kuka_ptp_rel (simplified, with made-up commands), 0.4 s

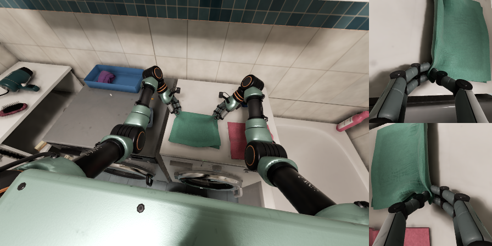R joints 40 -3 59 29 -108 12, 574 -98 876, -19 49 -85, 98 0 -21, 0, tips 0 -9 144, 12 7 146, -12 8 145. L joints 39 -1 60 31 -108 12, 574 118 876, -18 -49 -85, -98 -2 22, 0, tips 0 7 142, 12 -8 145, -12 -8 144. Torso joints 734. Base. Head 9 57. Camera 124 11 1482, 53 8 -84, 15 -99 0

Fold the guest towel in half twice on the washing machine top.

R: PTP_REL {A1 2.09, A2 -0.05, A3 -3.56, A4 -0.47, A5 0.79, A6 -0.41}
L: PTP_REL {A1 1.49, A2 0.00, A3 -2.65, A4 -0.17, A5 1.01, A6 -0.60}
